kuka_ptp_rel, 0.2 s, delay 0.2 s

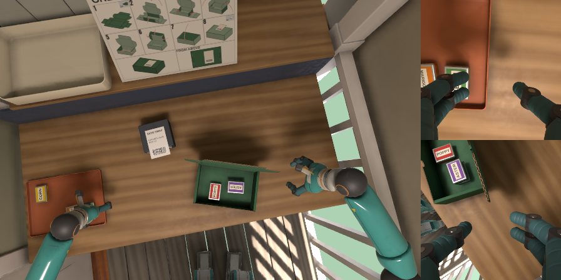R joints 105 61 -64 73 -76 86 -123, 617 -192 216, 8 29 -95, 94 -35 -3, 49, tips 0 -33 146, 12 32 147, -12 33 147. L joints 60 96 -46 94 -88 73 -62, 488 500 89, 14 3 -99, 20 -98 0, 56, tips 0 37 145, 12 -36 146, -12 -36 147. Torso joints 422. Base. Camera 601 95 1089, 14 -1 -99, 2 -100 1

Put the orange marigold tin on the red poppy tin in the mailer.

R: GRIP(49.6)
L: PTP_REL {A1 -3.82, A2 1.54, A3 -0.67, A4 -7.31, A5 5.22, A6 -2.75, A7 -8.23}
L: GRIP(56.5)
